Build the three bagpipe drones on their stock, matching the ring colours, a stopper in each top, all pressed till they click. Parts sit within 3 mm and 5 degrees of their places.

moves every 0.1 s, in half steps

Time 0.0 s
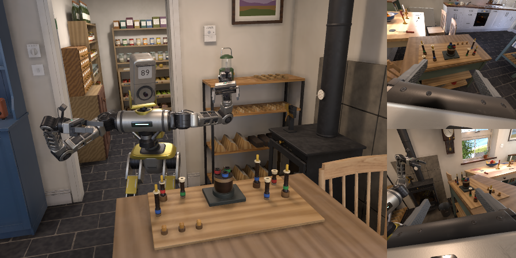C518 R394596561600508494495491401110e324643613 L538584618489540409402513517110e545628698

hold
R500496500 L500498500
R500490500e500490500 L500490500e500490500
R500480500e500478500 L500478500e500478500
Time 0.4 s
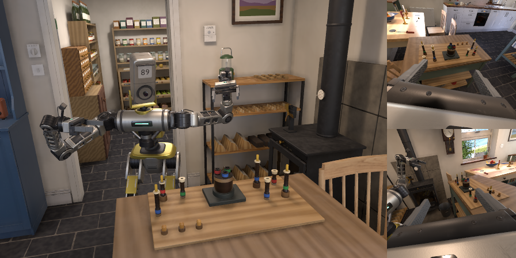C518 R394594561600508494495491401110e324642613 L538582618489540409402513517110e545627698

R500470500e500468502 L500468500e500468500
R500460500e500460500 L500460500e498460502
R500452500e500454498 L500454500e502454500
R500450500e501454496 L500450500e503452495
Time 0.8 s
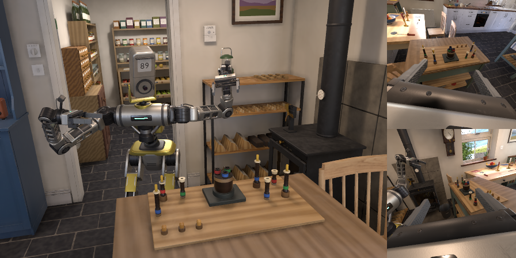C518 R394585561600508494495491401110e324634613 L538573618489540409402513517110e545618698

R500452500e502456498 L500452500e503454495
R500456500e500458500 L500456500e500458500
R500458500e500458500 L500458500e500460500
R500460500e500458500 L500458500e500458500
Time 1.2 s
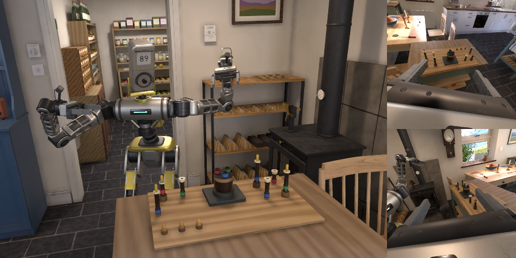C518 R394575561600508494495491401110e324624612 L538563618489540409402513517110e545608698

R500462500e500460502 L500460500e498460502
R500456500e500456500 L500456500e500456500
R500456500e500456500 L500458500e500458500
R500458500e500458500 L500458500e500458500
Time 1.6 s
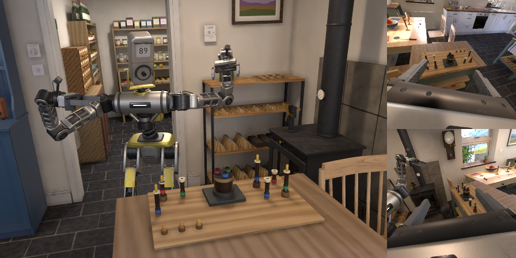C518 R394566561600508494495491401110e324615612 L538554618489540409402513517110e545599698

R500458500e500458500 L500458500e500458500
R500458500e500458500 L500456500e500456500
R500458500e500458500 L500458500e500458500
R500460500e500458500 L500460500e500460500
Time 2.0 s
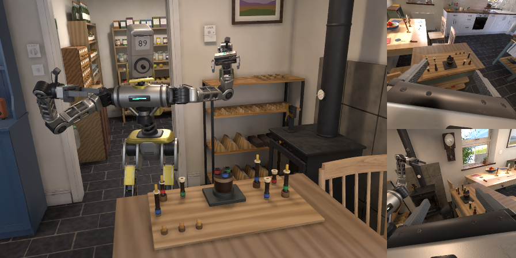C518 R394557561600508494495491401110e324606612 L538545618489540409402513517110e545590698

R500458500e500458500 L500458500e500458500
R500458500e500458500 L500458500e500458500
R500458500e500458500 L500458500e500458500
R500458500e500458500 L500458500e500458500
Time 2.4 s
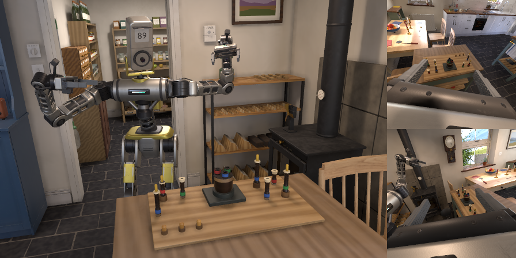C518 R394549561600508494495491401110e324597612 L538537618489540409402513517110e545581698

R500460500e498460502 L500460500e498460502
R500466500e499464504 L500466500e497466505
R500476500e499472504 L500476500e497474505
R500488500e498484502 L500488500e496486503
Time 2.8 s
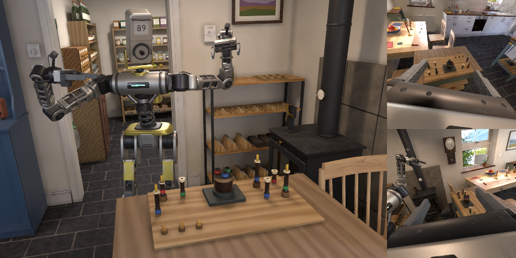C518 R394541561600508494495491401110e324589613 L538529618489540409402512517110e545573698

R500496500 L500496500
hold
hold
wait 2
B502500503
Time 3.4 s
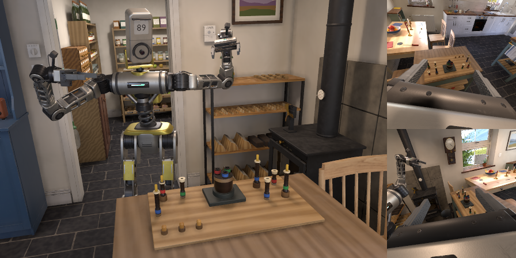C518 R394541561600508494495491401110e324588613 L538529618489540409402513517110e545573699

B511500512
B523500525
B536501539
R503502493 L501502496 B547502551
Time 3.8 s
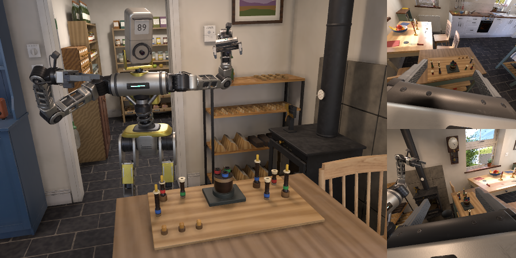C518 R404541548600508503503491400110e328588597 L542529617497540408401513508110e542573698

B556503560
L502500500 B561504566
B564504569
R502500500 B563504569
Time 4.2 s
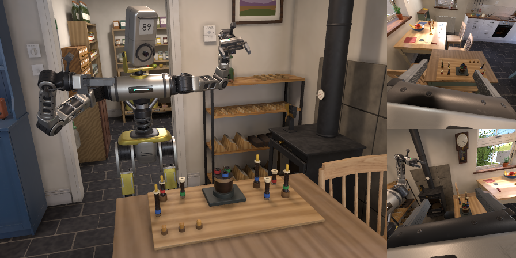C518 R427541522598508520521491403110e346588554 L551529615513540409401513491110e537573694

B560504567
B555504561
B547503552
B537501540
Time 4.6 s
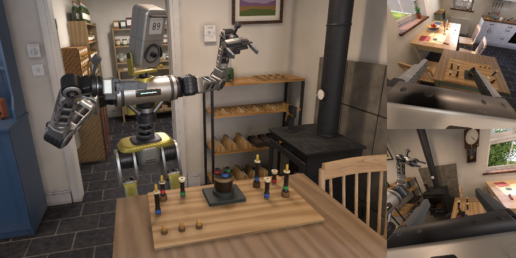C518 R459541499592508539540491409110e371588517 L562529614531540414405512472110e532573690

R496498503 L498500502 B525500527
B512500513
R494498503 L498498500
L498498502
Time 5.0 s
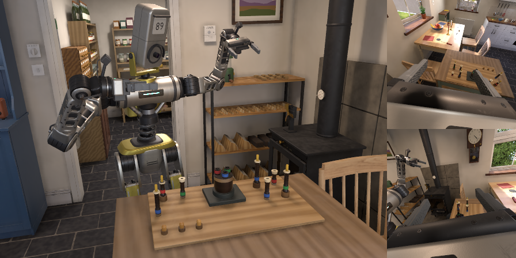C518 R465541496590508542543491410110e379588507 L564529614534540415406512468110e531573688

hold
hold
hold
hold
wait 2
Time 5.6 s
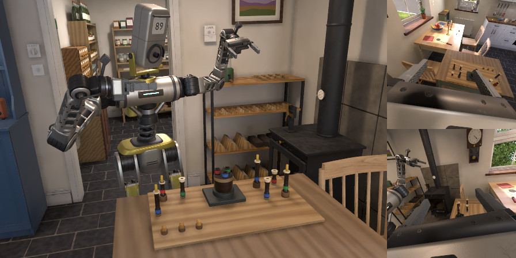C518 R465541496590508542543491410110e378588508 L564529614534540415406513468110e531573688

R503502495498502500500
R506502491496506499500
R512502486492510499500
R515504479488514500500
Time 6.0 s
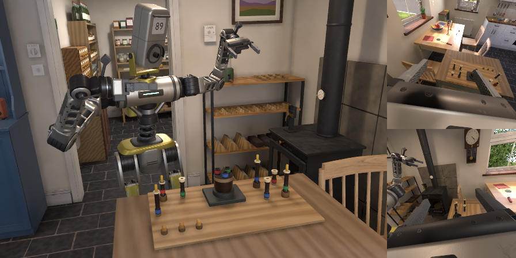C518 R466542494592509538539488409110e378588508 L564529614534540415406513468110e531573688

R518504474486516499500
R519506468482520499500
R522506462477524498500
R521504456473526497500
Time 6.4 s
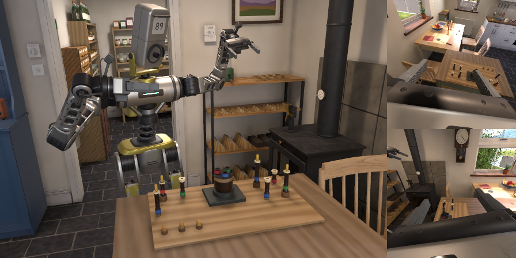C518 R470543487597512523525475407110e378587507 L564529614534540415406513468110e531573688

R520500452469528497500
R519496446465532498500
R517490444459532497500
R512484443455532496500
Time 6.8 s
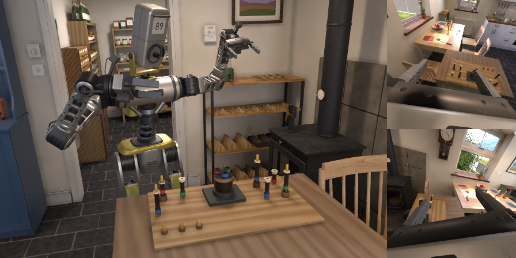C518 R474542476599512498504451413110e378586507 L564529614534540415406513468110e531573688

R508478444448534495500e492492499
R505470446442534496500e490490500
R500460453436534495500e494490499
R495450460432534496500e496490499
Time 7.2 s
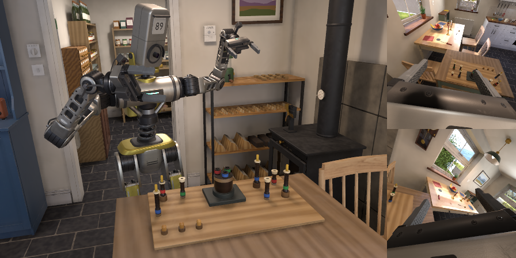C518 R476537466596504473485423438110e377584507 L564529614534540415406513468110e531572688

R493442473428532496500e496492499
R494434487422530498500e496490499
R494430503416528499500e496490499
R496428523413526499500e496490499
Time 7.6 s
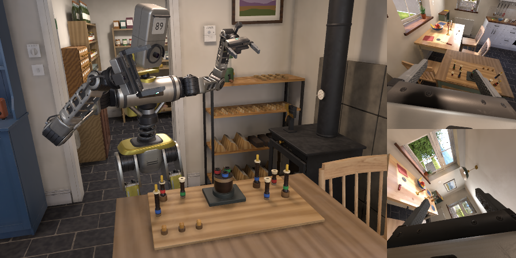C518 R474522461586476455474403502110e376582506 L564529614534540415406513468110e531573688

R497430543409522500500e496488499
R501434563405520503500e496488499
R506446582403518505500e496488499
R514462599401514505500e496488499
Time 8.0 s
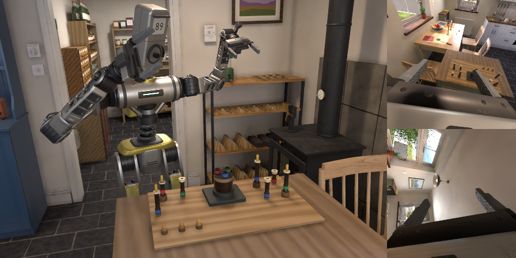C518 R475508474581449470481429567110e375579506 L564529614534540415406513468110e532573688

R520480612397510506500
R523502620398508510500
R526524625397506512500
R526548625397502512500e496490501
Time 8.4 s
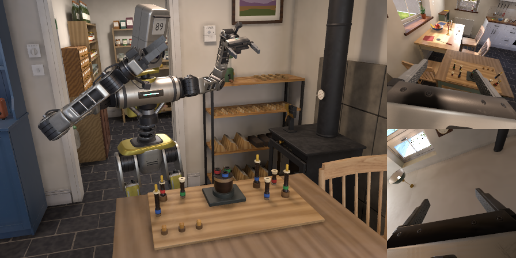C518 R479507500583445507489496599110e373576506 L564529614534540415406513468110e532573688

R525572619399500514500e496496501
R525594605400498518500e498494500
R520610590402496521500e496488501
R513624573405494523500e496486501
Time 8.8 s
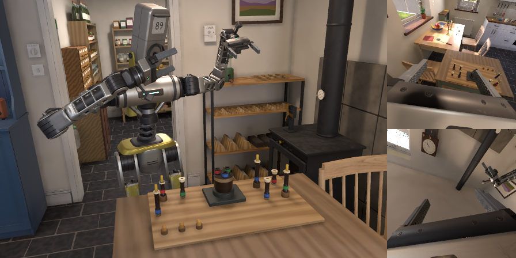C518 R484526523588474540484563576110e373575506 L564529614534540415406513468110e531572689

R505634554407492525500e492486499
R498638533409490526500e494488499
R492634512413490528500e498488500
R485630495418492529500e494490501
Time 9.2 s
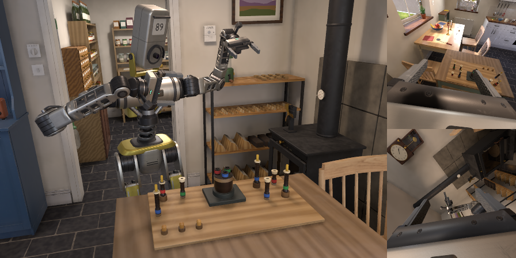C518 R485552531586516549469591526110e371573506 L564529614534540415406513468110e532572688

R476626480422492530500e492492501
R469614465426492531500e496490501
R467598453433494532500e498486500
R462586446437494532500e498490500
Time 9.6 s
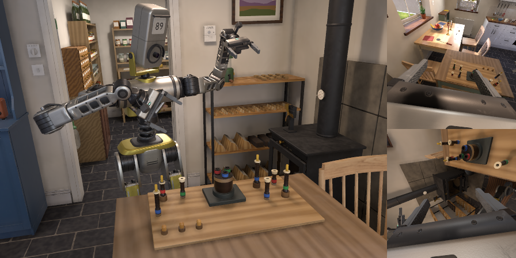C518 R478580524573562529447578467110e370571507 L564529614534540415406512468110e531572688

R459572442440494531500e498492500
R459560440446496530500e500494500
R459546440450498527500e496496501
R461536442456500524500
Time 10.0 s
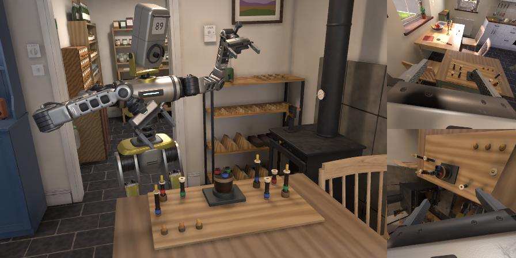C518 R471593513559581504436550441110e369570507 L564529614534540415406513468110e532573688

R462526446461500523500
R465518451465500522500
R468512459469500520500e498500500
R473508464475502517500
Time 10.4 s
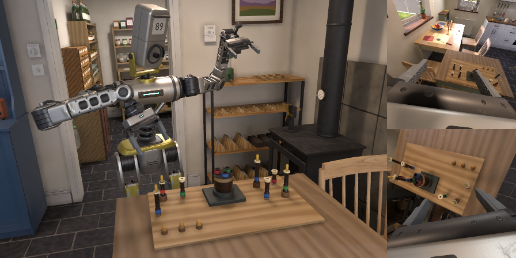C518 R462598501543587477430517430110e368569507 L564529614534540415406513468110e532573688

R476506470480502514500
R482502477484502511500
R487500484487502508500
R492500489493500505500
